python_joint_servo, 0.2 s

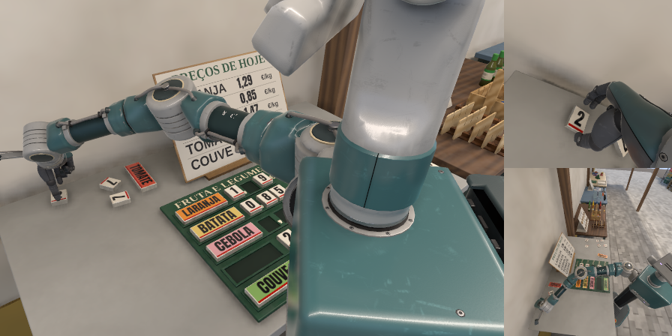R joints 85 39 -109 46 64 -59 82, 710 -445 922, 1 0 -100, 51 -86 0, 53, tips 15 12 124, 24 81 125, 7 81 125, -10 40 66, -21 39 59. Torso joints 751. Base. Camera 136 258 1536, 7 -81 -58, -99 -11 3
arm.servo_j([1.480, 0.687, -1.911, 0.800, 1.117, -1.022, 1.425])
arm.gripper.move(0.053)
arm.move_thumb(0.015, 0.012, 0.124)
arm.move_index(0.024, 0.081, 0.125)
arm.move_middle(0.007, 0.081, 0.125)
arm.move_ring(-0.010, 0.040, 0.066)
arm.move_little(-0.021, 0.039, 0.059)
torso.move(0.751)
base.move(0.000, 0.000, 0.000)

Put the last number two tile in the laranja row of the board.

arm.servo_j([1.469, 0.675, -1.907, 0.779, 1.119, -1.020, 1.427])
arm.gripper.move(0.054)
arm.move_ring(-0.010, 0.040, 0.065)
